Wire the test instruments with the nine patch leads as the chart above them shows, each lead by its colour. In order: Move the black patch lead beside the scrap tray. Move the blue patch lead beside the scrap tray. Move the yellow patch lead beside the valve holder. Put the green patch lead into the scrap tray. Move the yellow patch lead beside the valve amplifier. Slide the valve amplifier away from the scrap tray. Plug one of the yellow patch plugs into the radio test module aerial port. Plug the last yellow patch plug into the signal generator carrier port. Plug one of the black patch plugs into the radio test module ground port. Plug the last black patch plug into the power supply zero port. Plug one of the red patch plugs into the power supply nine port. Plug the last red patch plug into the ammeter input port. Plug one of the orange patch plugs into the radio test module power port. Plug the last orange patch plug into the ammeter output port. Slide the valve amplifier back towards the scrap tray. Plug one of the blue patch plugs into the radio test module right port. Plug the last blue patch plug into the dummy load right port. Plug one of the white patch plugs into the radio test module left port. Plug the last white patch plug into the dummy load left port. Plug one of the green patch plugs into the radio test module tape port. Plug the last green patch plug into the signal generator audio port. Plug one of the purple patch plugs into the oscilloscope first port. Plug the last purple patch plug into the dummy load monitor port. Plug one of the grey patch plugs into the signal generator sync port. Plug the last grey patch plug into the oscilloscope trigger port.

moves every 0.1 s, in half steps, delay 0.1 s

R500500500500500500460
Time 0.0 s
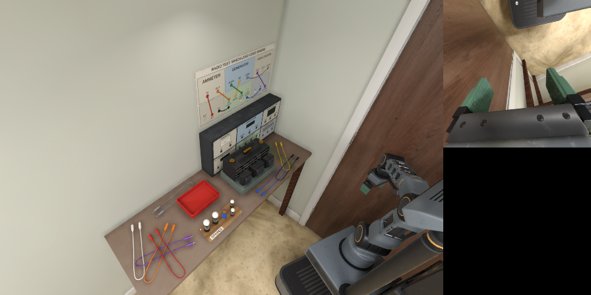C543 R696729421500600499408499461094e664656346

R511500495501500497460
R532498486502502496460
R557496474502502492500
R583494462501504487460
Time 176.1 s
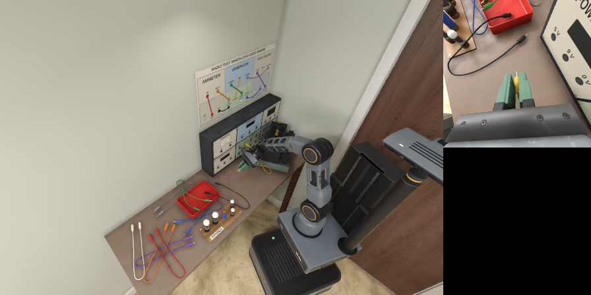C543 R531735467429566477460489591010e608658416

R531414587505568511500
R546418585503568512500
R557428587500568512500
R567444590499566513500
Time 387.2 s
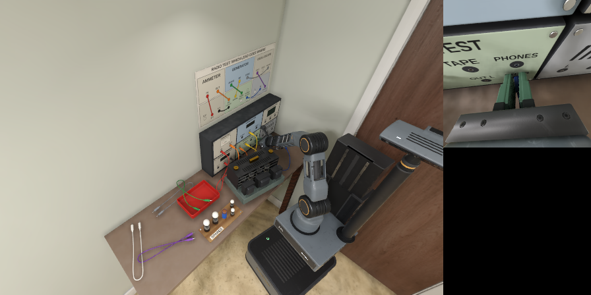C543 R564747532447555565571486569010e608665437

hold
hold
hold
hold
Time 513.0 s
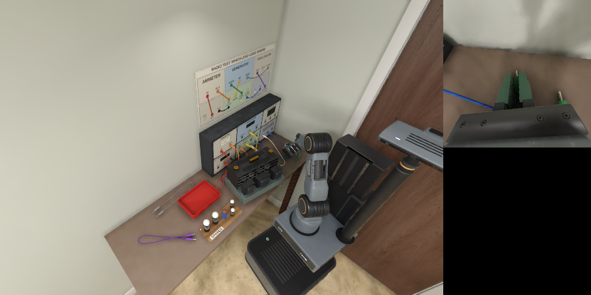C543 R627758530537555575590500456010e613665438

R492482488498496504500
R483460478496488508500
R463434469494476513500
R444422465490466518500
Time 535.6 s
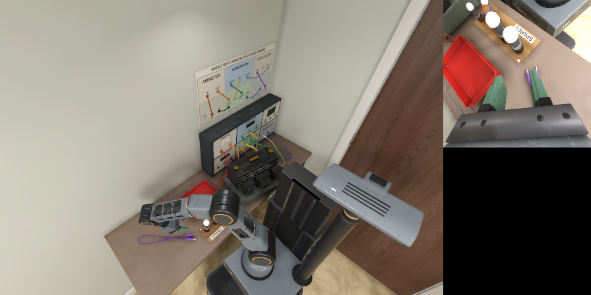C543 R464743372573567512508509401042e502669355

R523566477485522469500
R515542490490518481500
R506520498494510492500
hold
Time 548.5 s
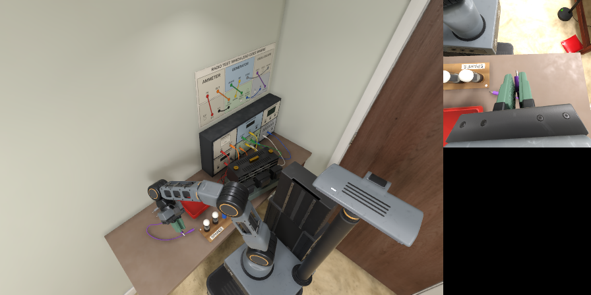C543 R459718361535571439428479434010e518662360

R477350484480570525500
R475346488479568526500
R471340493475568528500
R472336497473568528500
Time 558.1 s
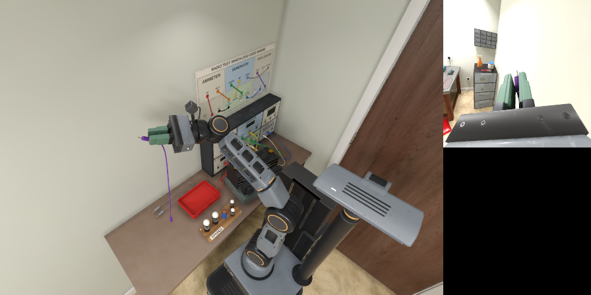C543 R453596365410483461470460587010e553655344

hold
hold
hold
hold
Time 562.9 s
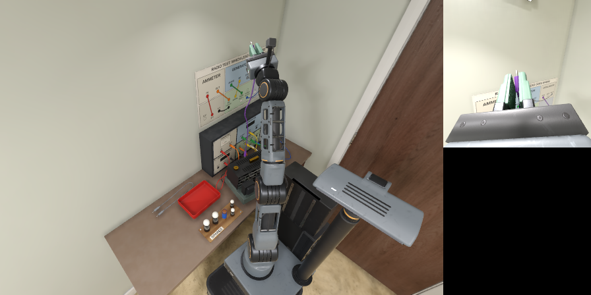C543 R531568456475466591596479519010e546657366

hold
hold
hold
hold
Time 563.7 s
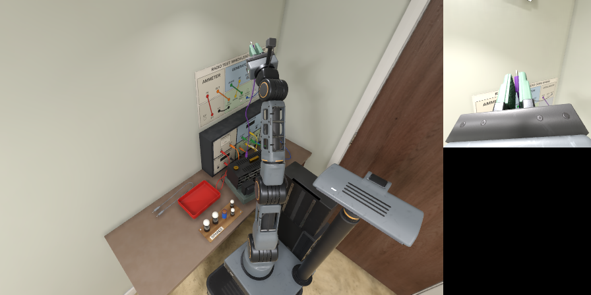C543 R531568456475466591596479519010e546657366

hold
hold
hold
hold
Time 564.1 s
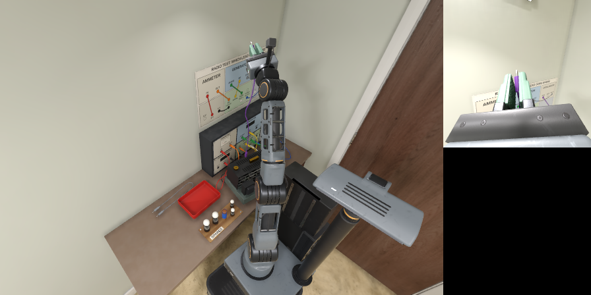C543 R531568456475466591596479519010e546657366

hold
hold
hold
hold
hold
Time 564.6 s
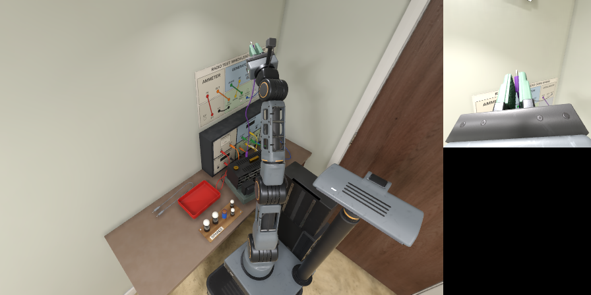C543 R531568456475466591596479519010e546657366

B498500500
B491500499
B481500496
B470500494
B460500491
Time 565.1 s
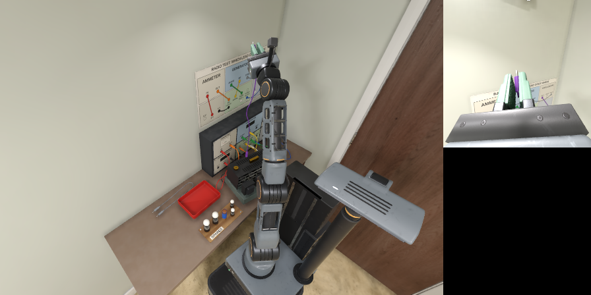C543 R535568459475466591596479518010e551657371

B451501490
B444501488
B438501489
B432501490
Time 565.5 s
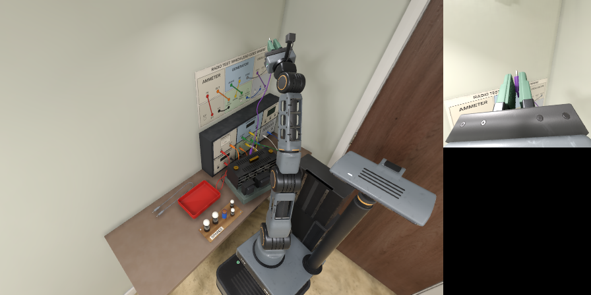C543 R554568473478466592597479516010e569657385

B430501488
B430501488
B432501489
B434501490
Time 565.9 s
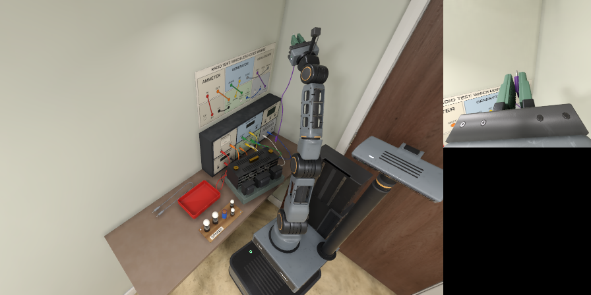C543 R582568491481466592597479512010e594657402

B439501490
B445501491
B452500493
B461500495
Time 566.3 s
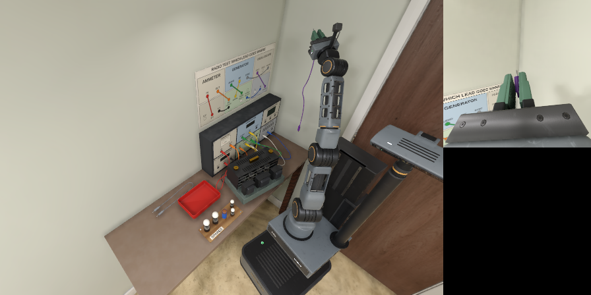C543 R606568505484466593597479509010e614657415

B472500495
B483500495
hold
hold
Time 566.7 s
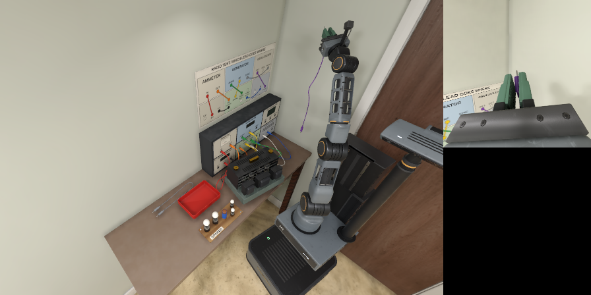C543 R616568511485466593597479508010e621657420

hold
hold
hold
hold
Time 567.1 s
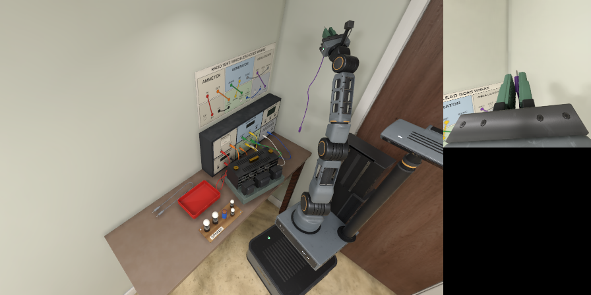C543 R616568511485466593597479508010e621657420

hold
hold
hold
hold
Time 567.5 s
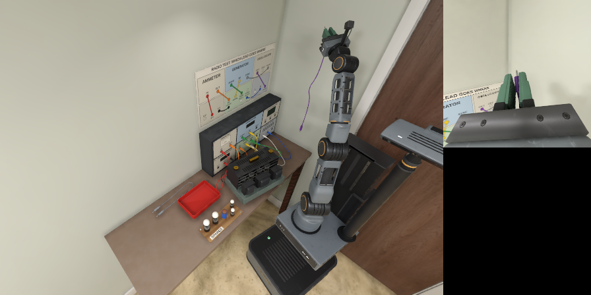C543 R616568511485466593597479508010e621657420

hold
hold
hold
hold
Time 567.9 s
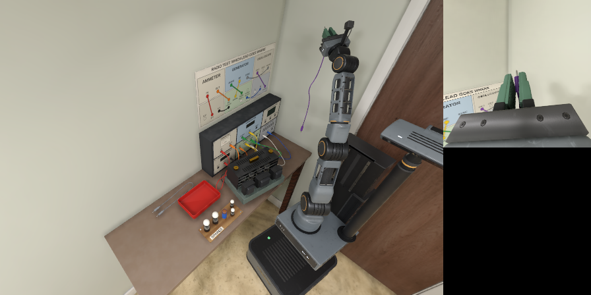C543 R616568511485466593597479508010e621657420

hold
hold
hold
hold
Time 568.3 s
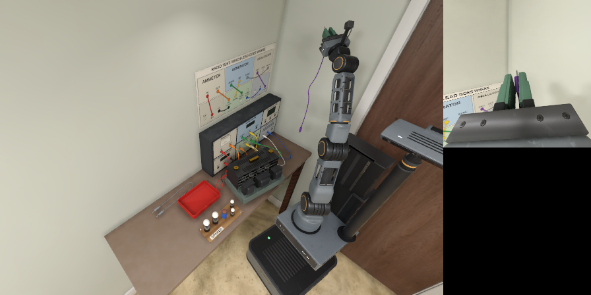C543 R616568511485466593597479508010e621657420

hold
hold
hold
hold
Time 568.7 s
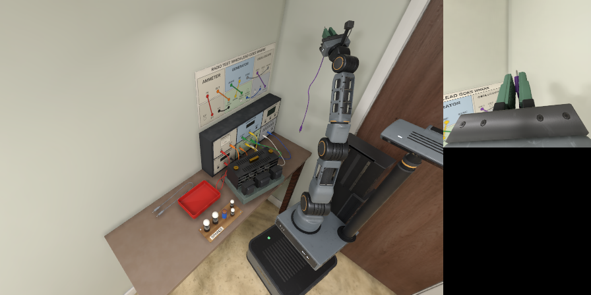C543 R616568511485466593597479508010e621657420

hold
hold
R508522512491504497500
R515548526481512493500
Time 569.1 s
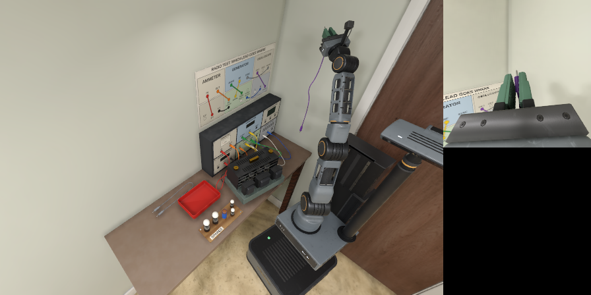C543 R616568511485467593597479508010e621657420

R527570545475520488500
R536580558476526482500
R544584567480530477500
R547584567485530477500
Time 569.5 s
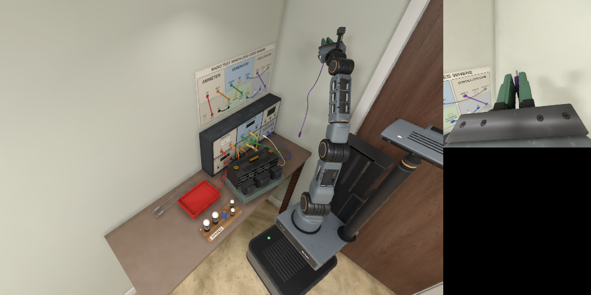C543 R623585523500485599594467495010e620657417

R543570551486526476500
R538560535486524476500
R534564526485522474500
R529572526483520471500
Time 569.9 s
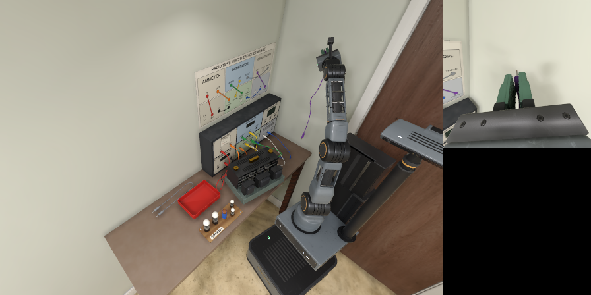C543 R632600531515494599585450484010e620656416

R526576528481518472500
R523574531484514472500
R515564531489510472500
R511548524494506473500
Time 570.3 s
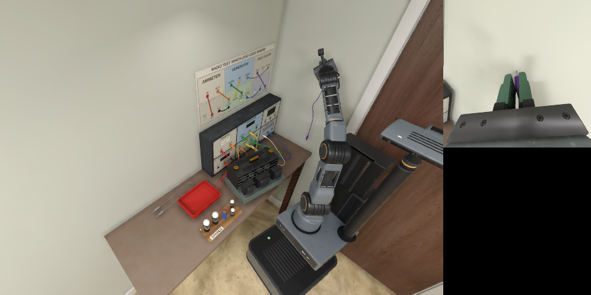C543 R636614536524500597572433482010e620656415

R505528516497504478500
R503516508498502482500
hold
hold
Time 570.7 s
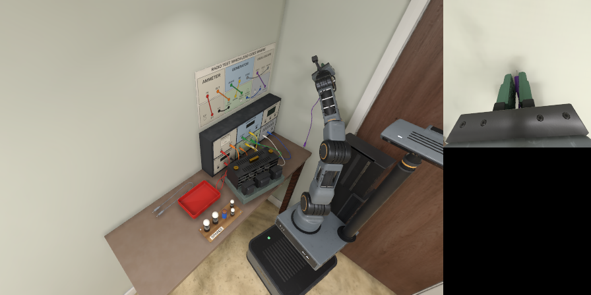C543 R637619540527499596561422482010e620656414

hold
hold
R500500500
hold
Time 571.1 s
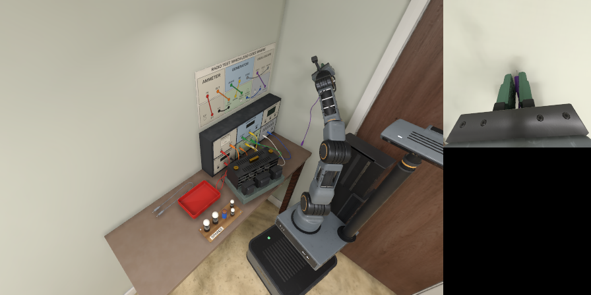C543 R637619539526499596561423482010e620656414

hold
hold
hold
hold
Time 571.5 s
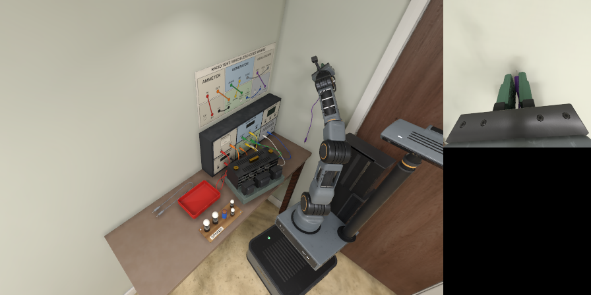C543 R637619539526499596561423482010e620656414

hold
hold
hold
hold
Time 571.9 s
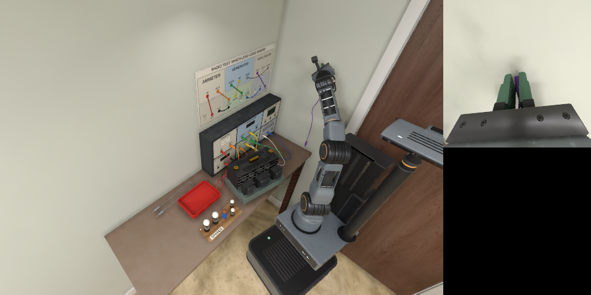C543 R637619539526499596561423482010e620656414

hold
hold
hold
hold
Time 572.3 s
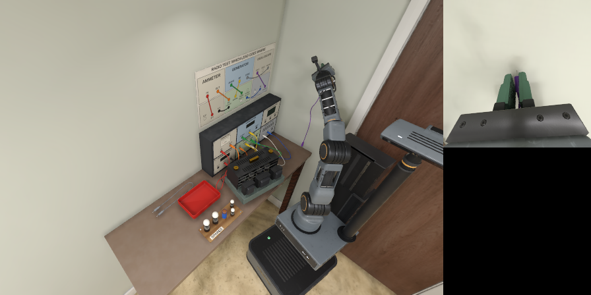C543 R637619539526499596561423482010e620656414

hold
hold
hold
hold
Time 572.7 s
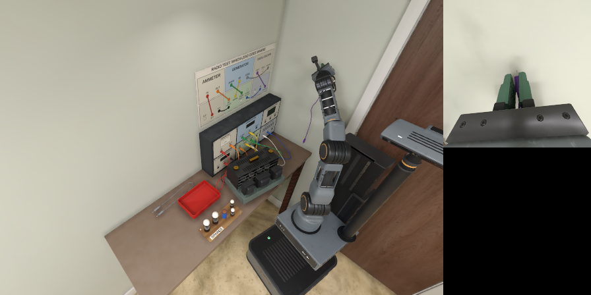C543 R637619539526499596561423482010e620656414

hold
hold
hold
hold
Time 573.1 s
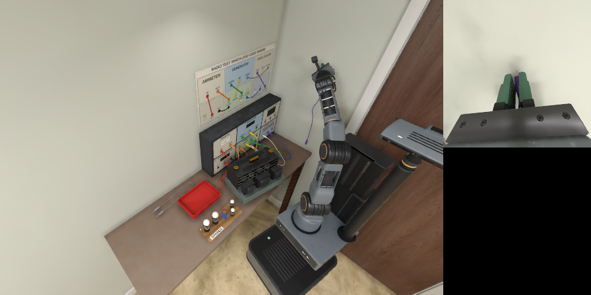C543 R637619539526499596561423482010e620656414

hold
hold
hold
R496514498497496507500
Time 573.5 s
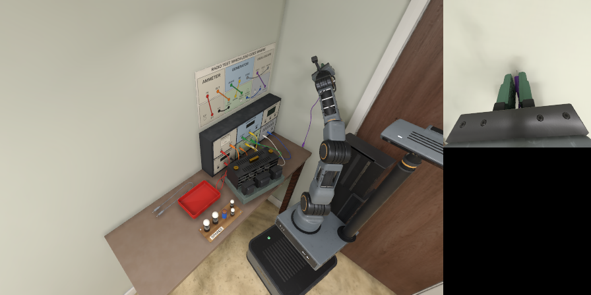C543 R637619539526499596561423482010e620656414

R491530494493492514500
R483548489488488518500
R478564488484484520500
R472592490479480519500
